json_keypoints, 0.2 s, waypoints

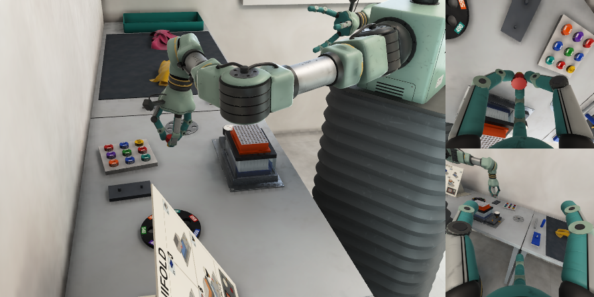R 396 -209 290, 38 92 -7, 87 -38 -30, 142, tips 0 -82 147, 71 41 147, -71 41 147. L 440 482 127, 16 10 -98, 90 39 18, 22, tips 0 18 146, 17 -10 146, -17 -10 146. Base. Camera -301 1186 683, 54 -68 -50, -77 -64 2
{"right": {"points": [350.3, -319.3, 298.4, 325.4, -177.6, 314.4, 466.8, -239.9, 265.5], "thumb": [0.0, -81.8, 146.7], "index": [70.7, 40.8, 146.7], "middle": [-70.7, 40.8, 146.7]}, "left": {"points": [420.9, 470.2, 245.0, 458.7, 490.0, 130.9, 420.9, 473.6, 123.2], "thumb": [0.0, 17.8, 145.9], "index": [17.0, -9.6, 146.1], "middle": [-17.0, -9.7, 146.0]}, "base": [0.0, 0.0, 0.000]}

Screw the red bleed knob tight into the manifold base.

{"right": {"points": [350.5, -319.3, 298.5, 325.7, -177.5, 314.4, 467.1, -239.9, 265.5]}, "left": {"points": [400.6, 402.7, 246.1, 441.3, 419.3, 133.6, 416.0, 412.9, 126.7], "thumb": [0.0, 4.1, 139.1], "index": [-1.8, 0.6, 135.2], "middle": [1.3, 0.9, 135.4]}, "base": [0.0, 0.1, 0.000]}
